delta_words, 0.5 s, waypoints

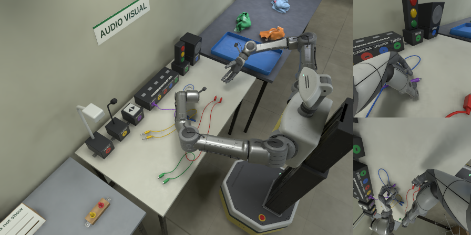R 319 1050 1178, -78 8 -62, 7 100 5, 104, tips 9 -10 133, 25 112 135, 6 113 135, -11 113 131. L 126 1188 1096, 41 86 30, 59 0 -81, 11, tips 16 -31 123, 18 -71 124, 7 -47 80, -11 -44 71. Base. Camera 1206, 0 79 61, 100 0 0

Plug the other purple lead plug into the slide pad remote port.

R right 0t500500500i500500500m500500500r500500500 L right 2 down 16 tipaway 0 close 1t500499499i500501500m500500500r500500499 B500500500
